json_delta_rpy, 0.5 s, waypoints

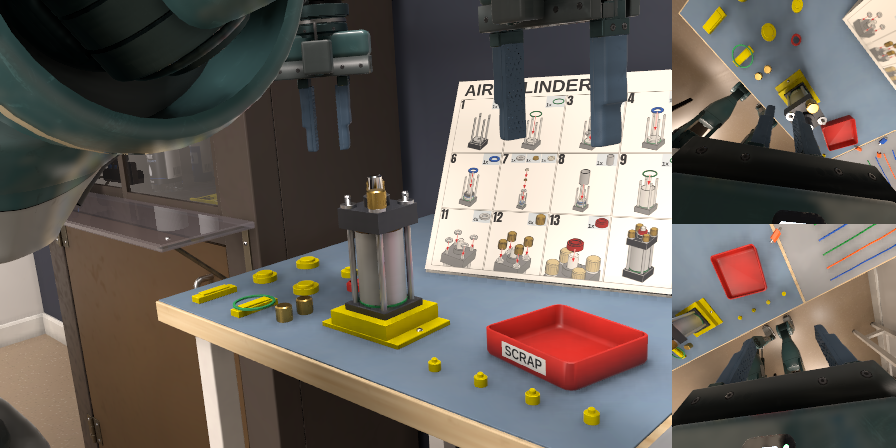R 364 -249 250, 1 -1 -100, -24 -97 1, 82. L 438 91 222, 0 0 -100, 65 -76 0, 26. Base. Camera -113 -530 310, 65 73 -22, 73 -68 -8

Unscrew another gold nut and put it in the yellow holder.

{"right": {"position": {"x": 0.1, "y": 0.2, "z": -0.3}}, "left": {"position": {"x": 21.6, "y": -23.9, "z": 0.1}, "rotation": {"roll": -0.2, "pitch": 0.4, "yaw": -59.6}}, "base": {"forward": -0.7, "left": -0.2, "turn_left": 0.0}}
